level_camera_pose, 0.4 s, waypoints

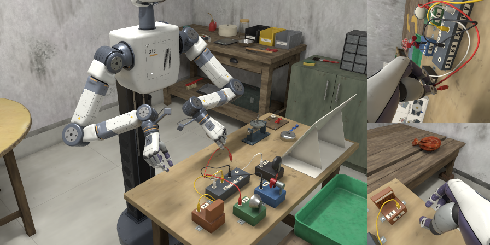R -72 750 1103, 55 81 -20, -34 0 -94, 11, tips 15 28 124, 15 66 125, 6 44 74, -10 40 66, -22 39 60. L 158 813 1354, 51 83 24, -42 0 91, 0, tips 18 -43 126, 21 -55 127, 7 -45 63, -10 -41 57, -22 -41 52. Base. Camera 937, -1 46 89, 100 2 0
R482688526555581480466500406011t500500500i500500500m500500500r500500500l500500500 L540703588551583524458500591000t500500500i500500500m500500500r500500500l500500500 B500500500

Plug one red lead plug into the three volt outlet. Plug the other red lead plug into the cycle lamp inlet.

Rt500500501i499500500 L540705591550582529450500587000t499478492i498520492r500498499l500499499
